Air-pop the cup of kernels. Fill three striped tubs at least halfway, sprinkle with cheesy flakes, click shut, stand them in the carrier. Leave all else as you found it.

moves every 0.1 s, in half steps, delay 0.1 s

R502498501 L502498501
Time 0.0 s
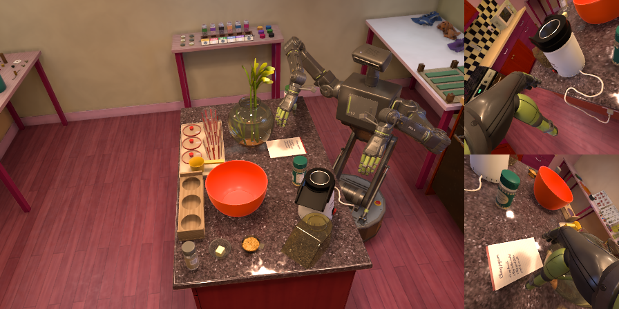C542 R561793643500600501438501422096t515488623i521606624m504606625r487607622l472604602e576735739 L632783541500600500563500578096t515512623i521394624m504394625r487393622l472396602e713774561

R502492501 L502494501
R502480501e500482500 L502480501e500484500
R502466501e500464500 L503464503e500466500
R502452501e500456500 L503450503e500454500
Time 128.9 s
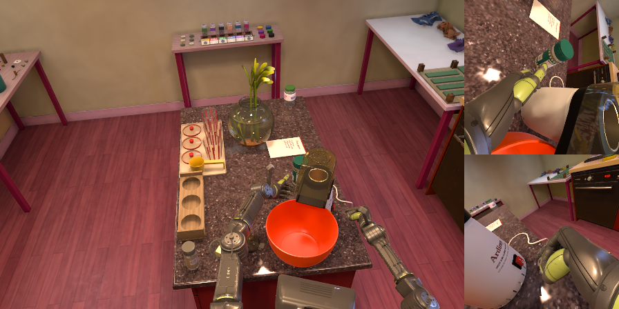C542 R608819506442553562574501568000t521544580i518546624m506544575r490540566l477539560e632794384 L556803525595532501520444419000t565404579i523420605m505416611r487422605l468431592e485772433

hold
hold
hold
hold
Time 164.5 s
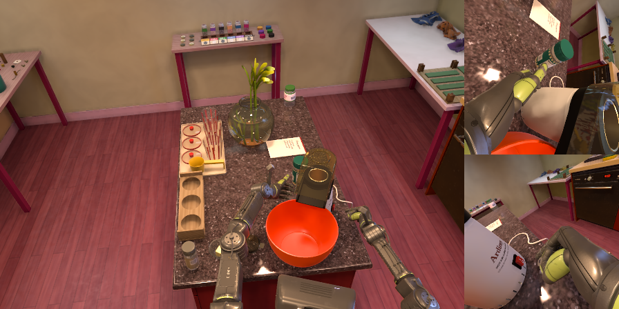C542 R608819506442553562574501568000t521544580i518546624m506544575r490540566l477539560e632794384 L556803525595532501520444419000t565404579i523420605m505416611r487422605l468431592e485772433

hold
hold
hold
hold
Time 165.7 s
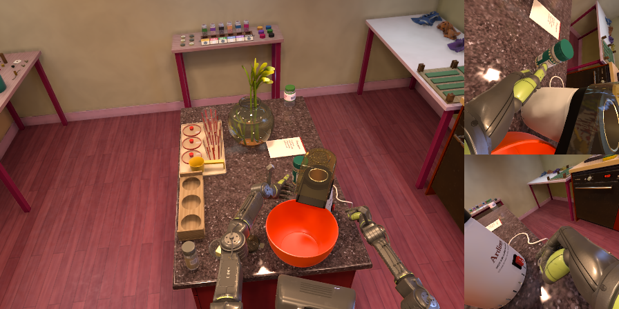C542 R608819506442553562574501568000t521544580i518546624m506544575r490540566l477539560e632794384 L556803525595532501520444419000t565404579i523420605m505416611r487422605l468431592e485772433

hold
hold
hold
hold
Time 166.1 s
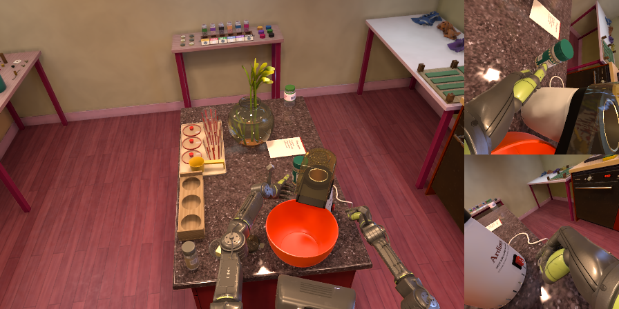C542 R608819506442553562574501568000t521544580i518546624m506544575r490540566l477539560e632794384 L556803525595532501520444419000t565404579i523420605m505416611r487422605l468431592e485772433

hold
hold
hold
hold
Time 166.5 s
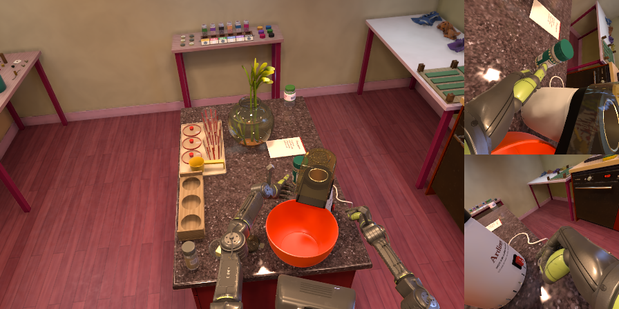C542 R608819506442553562574501568000t521544580i518546624m506544575r490540566l477539560e632794384 L556803525595532501520444419000t565404579i523420605m505416611r487422605l468431592e485772433

hold
hold
hold
hold
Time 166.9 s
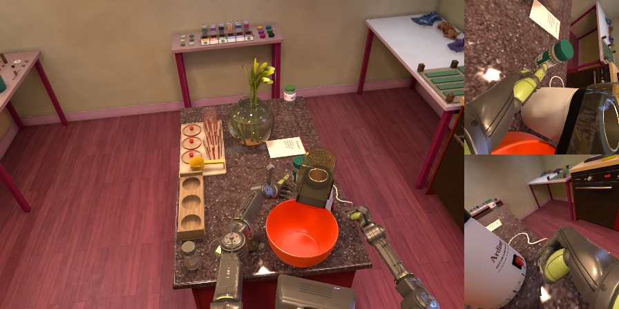C542 R608819506442553562574501568000t521544580i518546624m506544575r490540566l477539560e632794384 L556803525595532501520444419000t565404579i523420605m505416611r487422605l468431592e485772433

hold
hold
hold
hold
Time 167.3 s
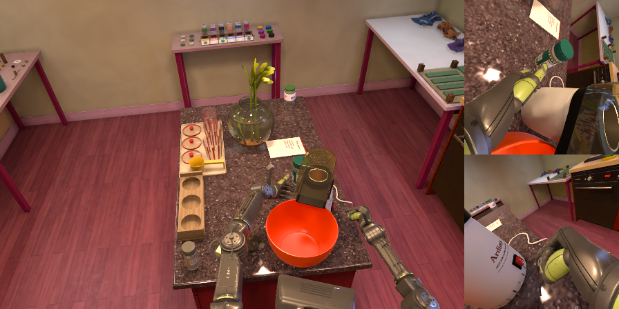C542 R608819506442553562574501568000t521544580i518546624m506544575r490540566l477539560e632794384 L556803525595532501520444419000t565404579i523420605m505416611r487422605l468431592e485772433

hold
hold
hold
hold
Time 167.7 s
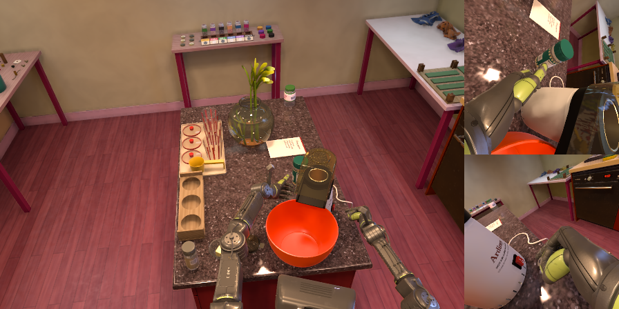C542 R608819506442553562574501568000t521544580i518546624m506544575r490540566l477539560e632794384 L556803525595532501520444419000t565404579i523420605m505416611r487422605l468431592e485772433

hold
hold
hold
hold
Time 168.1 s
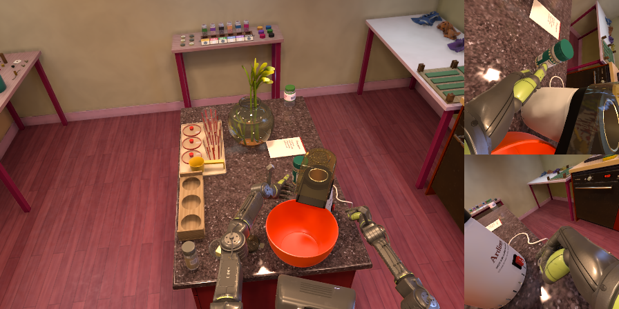C542 R608819506442553562574501568000t521544580i518546624m506544575r490540566l477539560e632794384 L556803525595532501520444419000t565404579i523420605m505416611r487422605l468431592e485772433

hold
hold
hold
hold
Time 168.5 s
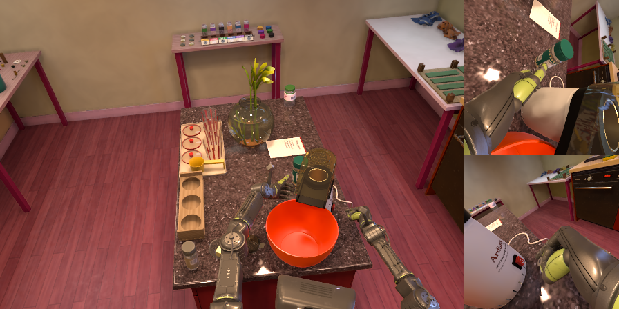C542 R608819506442553562574501568000t521544580i518546624m506544575r490540566l477539560e632794384 L556803525595532501520444419000t565404579i523420605m505416611r487422605l468431592e485772433

hold
hold
hold
hold
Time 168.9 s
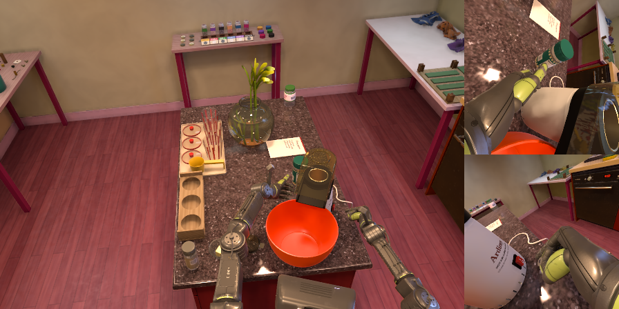C542 R608819506442553562574501568000t521544580i518546624m506544575r490540566l477539560e632794384 L556803525595532501520444419000t565404579i523420605m505416611r487422605l468431592e485772433

hold
hold
hold
hold
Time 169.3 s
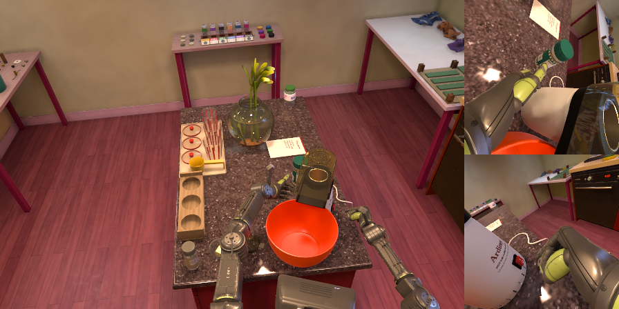C542 R608819506442553562574501568000t521544580i518546624m506544575r490540566l477539560e632794384 L556803525595532501520444419000t565404579i523420605m505416611r487422605l468431592e485772433

hold
hold
hold
hold
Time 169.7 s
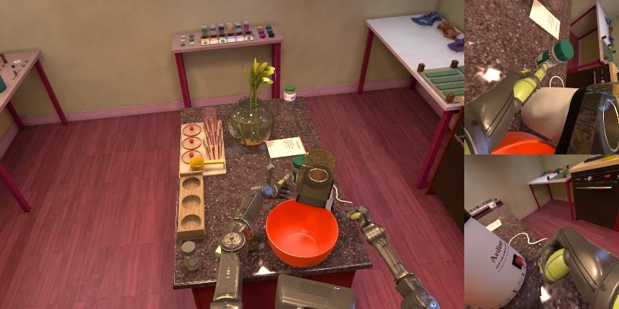C542 R608819506442553562574501568000t521544580i518546624m506544575r490540566l477539560e632794384 L556803525595532501520444419000t565404579i523420605m505416611r487422605l468431592e485772433

hold
hold
hold
hold
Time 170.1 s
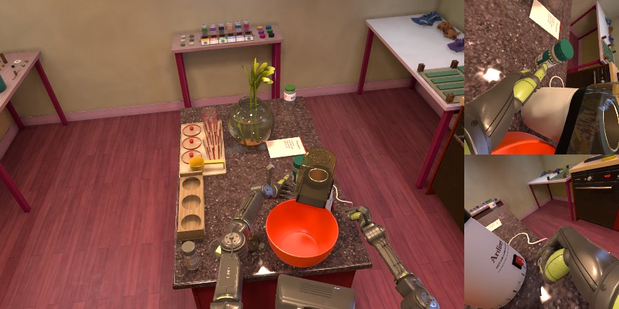C542 R608819506442553562574501568000t521544580i518546624m506544575r490540566l477539560e632794384 L556803525595532501520444419000t565404579i523420605m505416611r487422605l468431592e485772433

hold
hold
hold
hold
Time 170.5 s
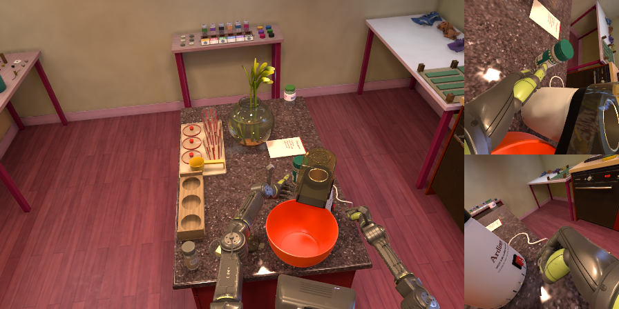C542 R608819506442553562574501568000t521544580i518546624m506544575r490540566l477539560e632794384 L556803525595532501520444419000t565404579i523420605m505416611r487422605l468431592e485772433

hold
hold
hold
hold
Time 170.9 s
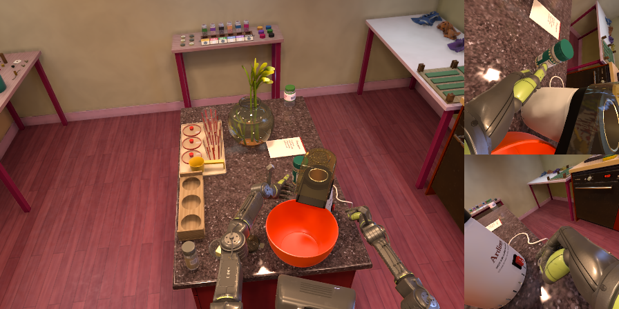C542 R608819506442553562574501568000t521544580i518546624m506544575r490540566l477539560e632794384 L556803525595532501520444419000t565404579i523420605m505416611r487422605l468431592e485772433

hold
hold
hold
hold
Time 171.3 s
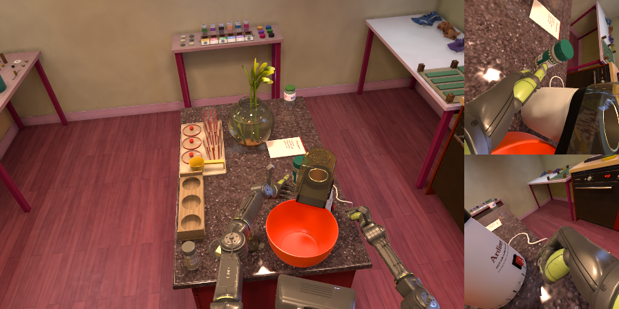C542 R608819506442553562574501568000t521544580i518546624m506544575r490540566l477539560e632794384 L556803525595532501520444419000t565404579i523420605m505416611r487422605l468431592e485772433

hold
hold
hold
hold
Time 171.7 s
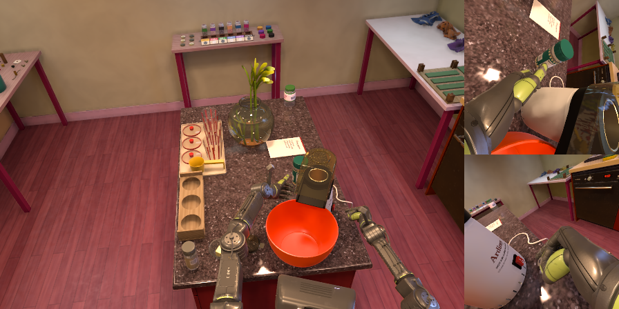C542 R608819506442553562574501568000t521544580i518546624m506544575r490540566l477539560e632794384 L556803525595532501520444419000t565404579i523420605m505416611r487422605l468431592e485772433

hold
hold
hold
hold
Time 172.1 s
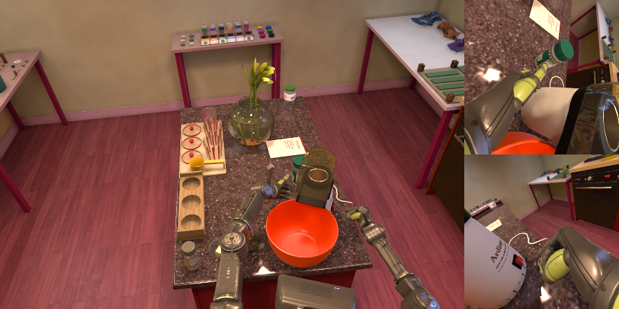C542 R608819506442553562574501568000t521544580i518546624m506544575r490540566l477539560e632794384 L556803525595532501520444419000t565404579i523420605m505416611r487422605l468431592e485772433

hold
hold
hold
hold
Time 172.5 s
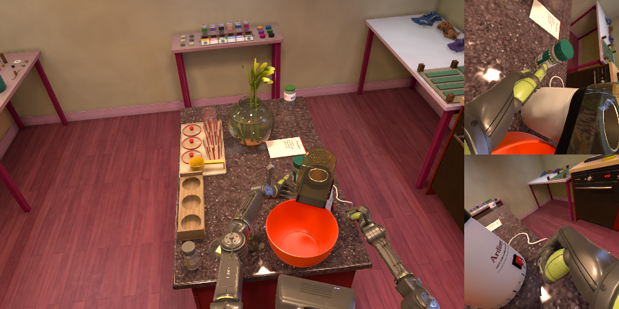C542 R608819506442553562574501568000t521544580i518546624m506544575r490540566l477539560e632794384 L556803525595532501520444419000t565404579i523420605m505416611r487422605l468431592e485772433

hold
hold
hold
hold
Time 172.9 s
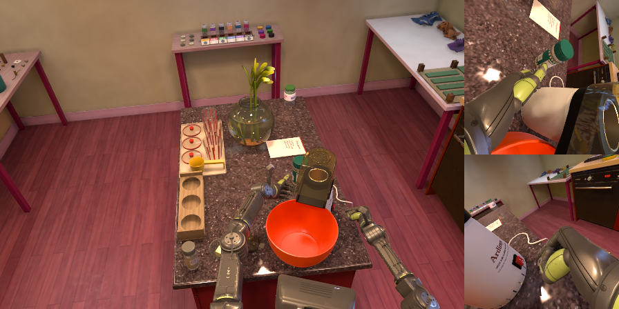C542 R608819506442553562574501568000t521544580i518546624m506544575r490540566l477539560e632794384 L556803525595532501520444419000t565404579i523420605m505416611r487422605l468431592e485772433

hold
hold
hold
hold
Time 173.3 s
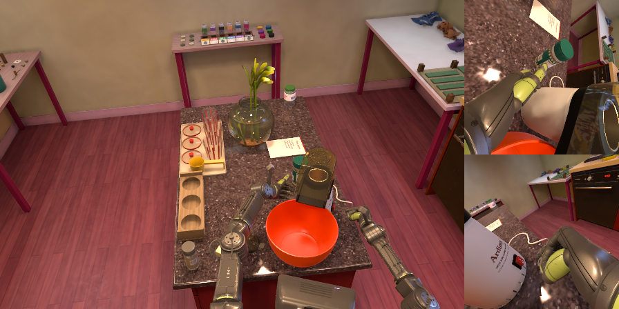C542 R608819506442553562574501568000t521544580i518546624m506544575r490540566l477539560e632794384 L556803525595532501520444419000t565404579i523420605m505416611r487422605l468431592e485772433

hold
hold
hold
hold
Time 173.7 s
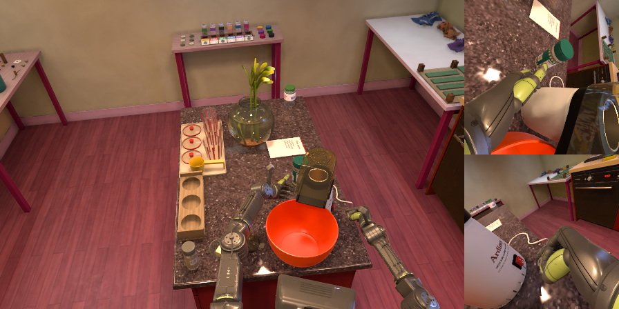C542 R608819506442553562574501568000t521544580i518546624m506544575r490540566l477539560e632794384 L556803525595532501520444419000t565404579i523420605m505416611r487422605l468431592e485772433

hold
hold
hold
hold
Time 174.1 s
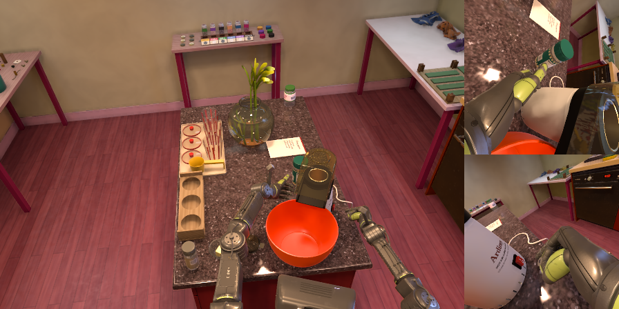C542 R608819506442553562574501568000t521544580i518546624m506544575r490540566l477539560e632794384 L556803525595532501520444419000t565404579i523420605m505416611r487422605l468431592e485772433

hold
hold
hold
hold
